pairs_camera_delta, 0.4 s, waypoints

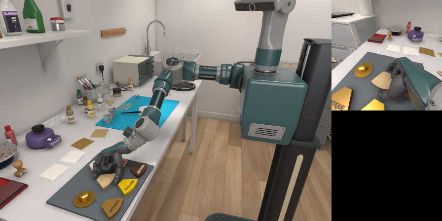R -211 233 768, -21 97 -15, -94 -16 30, 46, tips 15 5 124, 16 88 125, 6 44 75, -10 40 66, -22 39 60. Base. Camera 554, 1 -91 -41

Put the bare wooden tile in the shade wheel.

position x=+0 y=+0 z=+1 grip=-17 thumb thumb_x=+0 thumb_y=+12 thumb_z=+0 index index_x=-1 index_y=-13 index_z=+0 middle middle_x=+1 middle_y=+0 middle_z=-1 ring ring_x=+0 ring_y=+0 ring_z=+0 little little_x=+0 little_y=+0 little_z=+0 | base forward=+0 left=+0 turn_left=+0.0
